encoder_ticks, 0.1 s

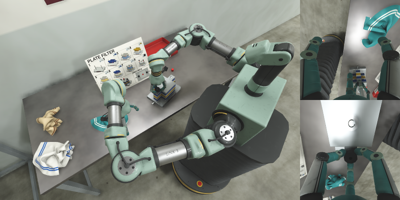R joints 103 3 -101 87 -107 98 83, 476 58 125, 0 -2 -100, -85 52 -1, 26, tips 0 -20 146, 20 10 146, -17 11 146. L joints 108 62 -91 105 -123 127 21, 448 362 209, 0 0 -100, 93 38 0, 142, tips 0 82 147, 71 -41 147, -71 -41 147. Torso joints 351. Base. Camera 83 548 913, 39 -41 -82, -77 -63 -5
3219,2086,899,3034,836,3161,2990,26,0,-20,146,20,10,146,-17,11,146,3279,2758,1007,3245,647,3494,2287,142,0,82,147,71,-41,147,-71,-41,147,351,0,0,2048

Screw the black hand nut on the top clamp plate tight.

3217,2088,903,3037,833,3167,3047,10,1,9,128,-19,-10,115,18,-8,119,3280,2758,1007,3247,647,3494,2288,142,0,82,147,71,-41,147,-71,-41,147,351,0,0,2048
